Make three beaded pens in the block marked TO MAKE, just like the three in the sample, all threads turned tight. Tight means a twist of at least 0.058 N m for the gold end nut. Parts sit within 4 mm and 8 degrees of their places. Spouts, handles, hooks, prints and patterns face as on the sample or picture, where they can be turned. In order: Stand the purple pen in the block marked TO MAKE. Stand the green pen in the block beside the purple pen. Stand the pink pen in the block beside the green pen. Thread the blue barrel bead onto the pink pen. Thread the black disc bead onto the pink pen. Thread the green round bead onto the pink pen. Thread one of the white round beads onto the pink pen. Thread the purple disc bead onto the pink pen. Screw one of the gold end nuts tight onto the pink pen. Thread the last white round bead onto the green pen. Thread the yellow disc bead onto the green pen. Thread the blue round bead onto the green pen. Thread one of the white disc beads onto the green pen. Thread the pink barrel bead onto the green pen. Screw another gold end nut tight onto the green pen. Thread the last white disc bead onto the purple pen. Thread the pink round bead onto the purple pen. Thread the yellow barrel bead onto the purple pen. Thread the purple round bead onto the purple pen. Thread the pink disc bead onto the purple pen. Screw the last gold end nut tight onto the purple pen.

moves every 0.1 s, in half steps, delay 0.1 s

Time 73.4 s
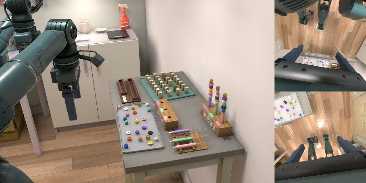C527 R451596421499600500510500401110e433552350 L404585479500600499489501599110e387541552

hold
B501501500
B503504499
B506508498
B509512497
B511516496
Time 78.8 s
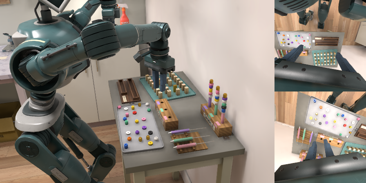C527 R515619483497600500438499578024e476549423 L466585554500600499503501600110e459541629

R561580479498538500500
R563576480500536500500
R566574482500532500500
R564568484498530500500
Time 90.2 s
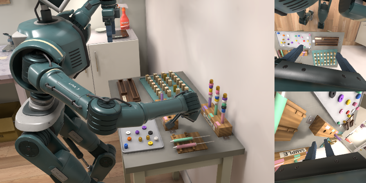C527 R533647488494567574417455533026e473596411 L466585554500600499503501600110e459541629

R508506475471518515500
R508506475471520515500
R508506475469520516500
R506504474469518516500
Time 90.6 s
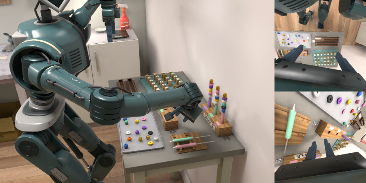C527 R535649483494581559429456554026e475589413 L466585554500600499503501600110e459541629

R508504473471518517500e517466520
R508504473471520517500
R506504474471520515500
R506504474469518516500
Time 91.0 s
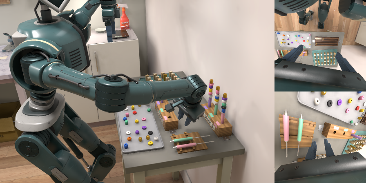C527 R536650477490591541443461572026e479583417 L466585554500600499503501600110e459541629

R506504474469518516500
R506504476471518515500
R504504474471520515500
R503502472471520517500
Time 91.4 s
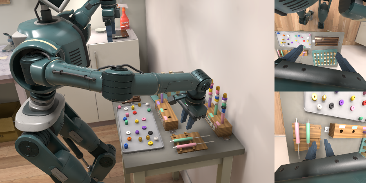C527 R537651472483596522458472586026e483579423 L466585554500600499503501600110e459541629

R504502474469518518500
R506502474471518515500
R506500474471518515500
R502500477475516515500
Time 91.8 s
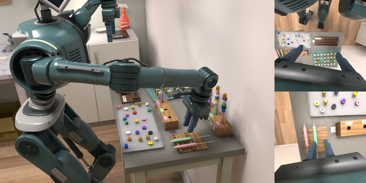C527 R538651466473596505473488595026e487578432 L467585554500600499503501600110e459541629

R501500485480512511500
R502500491487508505500
R500500494493504504500
hold
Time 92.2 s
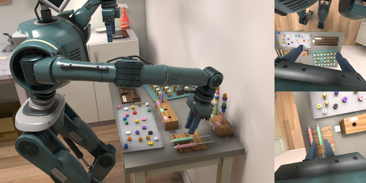C527 R538651463466594495481499598026e490579440 L466585554500600499503501600110e459541629

hold
hold
R496512501
R492524500500502500500
R487538497
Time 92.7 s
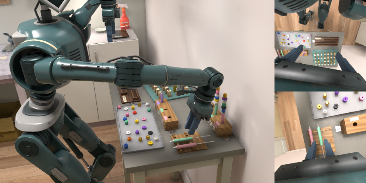C527 R538652463465594494481499598026e490580440 L466585554500600499503501600110e459541629

R485544498
R485538498
R489526499
R496514499
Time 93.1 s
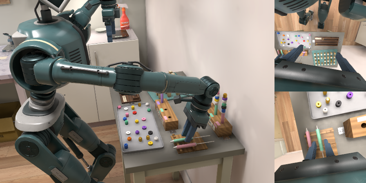C527 R535660462465593495482499598026e489583438 L466585554500600499503501600110e459541629

R498508499
hold
hold
R500500500500500500480
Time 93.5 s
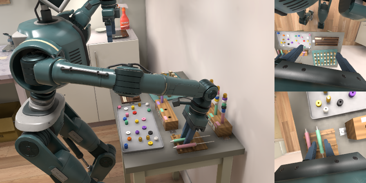C527 R534662462465594495482499598026e489584438 L466585554500600499503501600110e459541629

hold
hold
hold
R500498500
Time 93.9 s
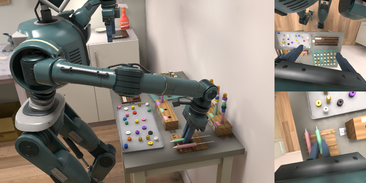C527 R534662462465594495482499598011e489584438 L466585554500600499503501600110e459541629

R500486502
R500474502
R498468507503498497500
R495470514507492496500
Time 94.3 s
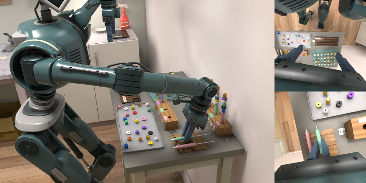C527 R534659462465594495482499598011e489582437 L466585554500600499503501600110e459541629

R496478517517486492500
R497486519524480488500
R497488521525478485500
R496486524525478485500
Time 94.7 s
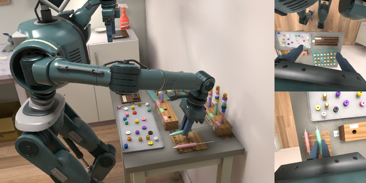C527 R534654466471596502473490596011e487579431 L467585554500600499503501600110e459541629

R494484526527478485500
R494484526527476485500
R492484527527476485500e484498469
R493484529528478487500e483496471
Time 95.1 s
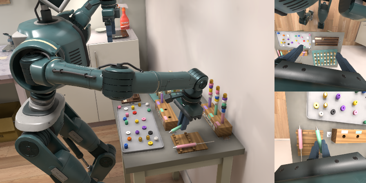C527 R532651471481597516455477586011e483578423 L466585554500600499503501600110e459541629

R494484526526478487500e483504473
R494484526525478485500
R492486527527476485500
R492486527527476485500
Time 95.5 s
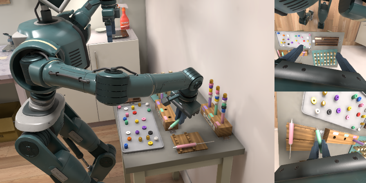C527 R531648477487594532439467572011e479579417 L466585554500600499503501600110e459541629

R492488525525478485500
R492486525525478485500
R492486525528478487500
R492486525528478487500
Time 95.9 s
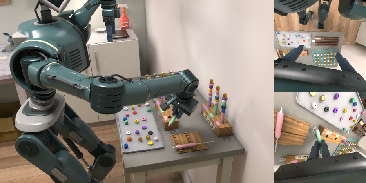C527 R529645482491588547424463554011e476582413 L466585554500600499503501600110e459541629

R494488524527478485500
R492488525527476485500
R492488525527476485500
R492488525525478485500
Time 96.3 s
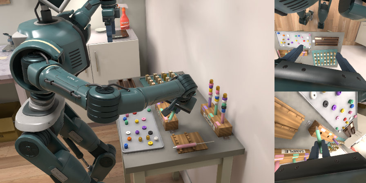C527 R528642487490577562413463533011e474587410 L466585554500600499503501600110e459541629

R491488529525478485500
R488488534527478485500
R486490534528476487500
R488492534526476487500
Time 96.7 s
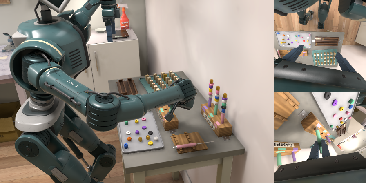C527 R526639494487565574406469511011e473593410 L466585554500600499503501600110e459541629

R488494534525478485500
R487496532527478485500
R489498530527478485500
R491498529527478485500
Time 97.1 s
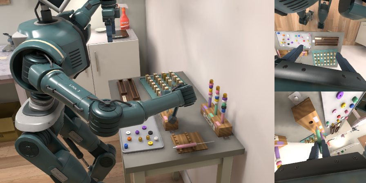C527 R523638500480552583403479490011e473600413 L466585554500600499503501600110e459541629

R491500529525478485500e511524528
R490500525523478486500
R491500521518482489500
R493502514513488493500
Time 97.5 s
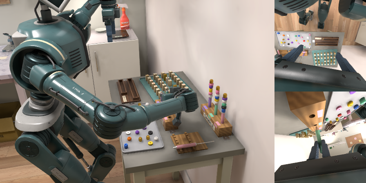C527 R521638506471538588404493471011e475605419 L466585554500600499503501600110e459541629

R498500507507494496500
R499500502504498499500
hold
hold
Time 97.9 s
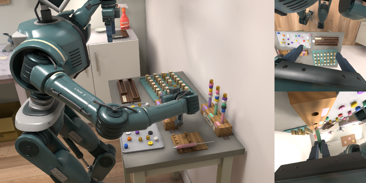C527 R521638508467534588406499466011e476608421 L466585554500600499503501600110e459541629

hold
R500510500
R500518502
R500526502
R500526500
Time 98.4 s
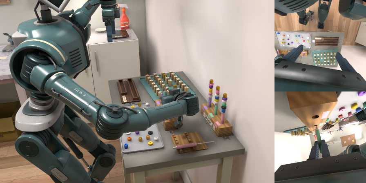C527 R520640508467533588406499465011e476609422 L466585554500600499503501600110e459541629

R500530498
R500532500
R500532500
R500526500
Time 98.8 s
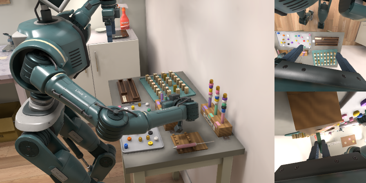C527 R521646508467533588406499466011e476611424 L466585554500600499503501600110e459541629

R500516500
hold
hold
R500502500500500500510
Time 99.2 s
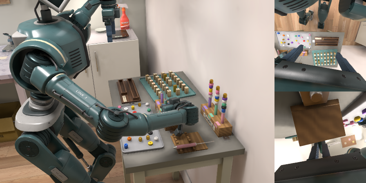C527 R521649508467533588406499465011e476613425 L466585554500600499503501600110e459541629

hold
hold
R500498500
R502496493
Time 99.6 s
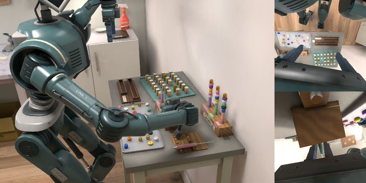C527 R521649508467533588406499465021e476613425 L466585554500600499503501600110e459541629

R508492482
R514486464
R520482448
R520486450495502503505
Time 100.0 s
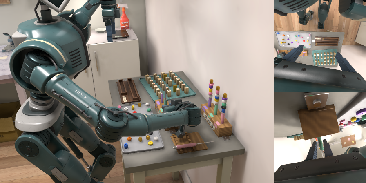C527 R523647503467533588406499466021e475612424 L466585554500600499503501600110e459541629

R515494468487508507500
R510500481482516509500
R510504483476522512500
R511506479473524515500
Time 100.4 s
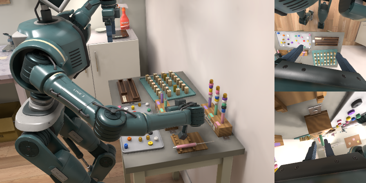C527 R525646496472540587404491474026e475608420 L466585554500600499503501600110e459541629

R513504476473524515500
R512506474473522515500
R514506472473522515500
R514506474473524515500e500462484
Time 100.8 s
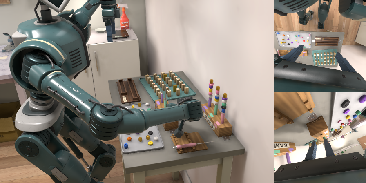C527 R528647491481555581403476493026e473603415 L466585554500600499503501600110e459541629

R512506472473524515500
R512504472473524515500
R512504472473524515500
R512504472473522515500
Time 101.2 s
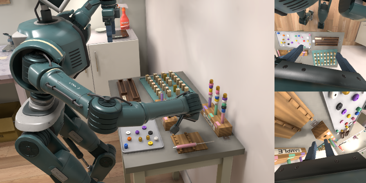C527 R531649485488569572407466516026e473596412 L466585554500600499503501600110e459541629

R512506472473522515500
R511506470471524515500
R511504470471524515500
R509502471473524515500
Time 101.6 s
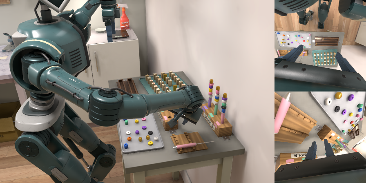C527 R533650479490581558416462539026e475590412 L466585554500600499503501600110e459541629

R509504471473524515500
R509504471473524515500
R509502471473522515500
R509502471473522515500
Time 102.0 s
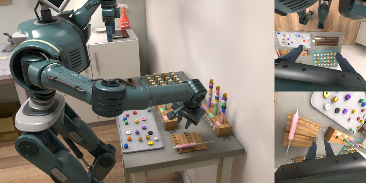C527 R535651473489590543429463560026e477585414 L466585554500600499503501600110e459541629

R509502471473524515500
R507502471471524515500
R507502471471522515500
R507502469472522513500
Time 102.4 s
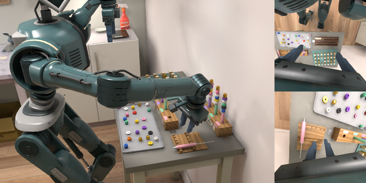C527 R536651467484595526445470578026e480581419 L466585554500600499503501600110e459541629

R507502471472524513500
R507500471473524515500
R507500471473524515500
R507500471473524515500
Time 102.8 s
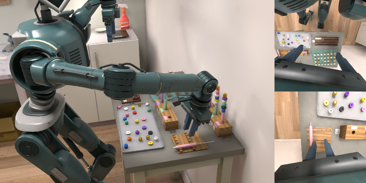C527 R538651461477597510462481591026e484579425 L466585554500600499503501600110e459541629

R505500472473522515500
R504500476476520512500
R503500481482514509500
R503500487489510507500
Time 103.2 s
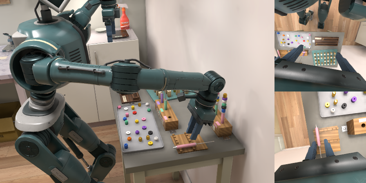C527 R539651455468595497478496597026e488579434 L467585554500600499503501600110e459541629

R500500494495506503500
R500500498496502501500
hold
hold
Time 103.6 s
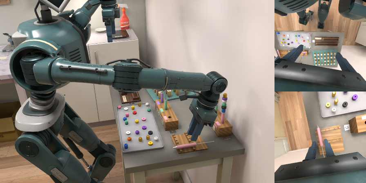C527 R539651454465594494481500598026e489580437 L466585554500600499503501600110e459541629

hold
R498510499
R493524498
R487538497500502502500
R483542498
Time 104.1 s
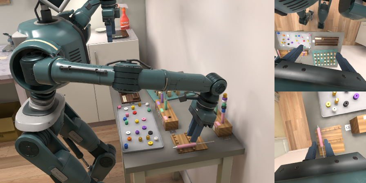C527 R539653454465594494481500598026e489581437 L466585554500600499503501600110e459541629

R487536499
R491524498
R496514499
R498508499
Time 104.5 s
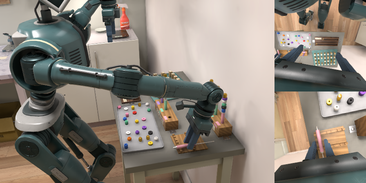C527 R536661454465593494482499598026e488584435 L466585554500600499503501600110e459541629

hold
hold
R500500500500500500480
hold
